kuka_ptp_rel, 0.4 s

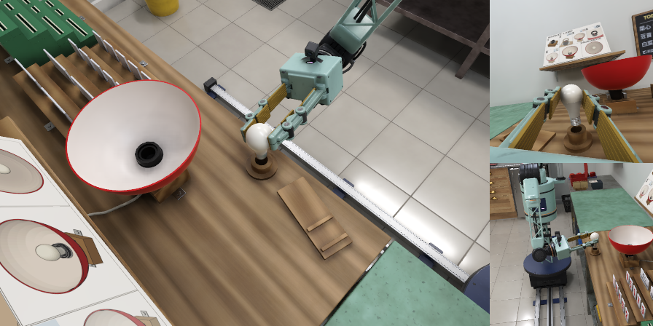R joints -1 83 76 84 100 39, 834 352 113, -18 98 13, 93 21 -30, 54. Torso joints 224. Camera 558 629 670, 39 -31 -86, -70 -71 -7

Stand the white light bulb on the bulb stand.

PTP_REL {A1 0.02, A2 0.06, A3 0.04, A4 -0.03, A5 0.00, A6 -0.08}
GRIP(49.4)
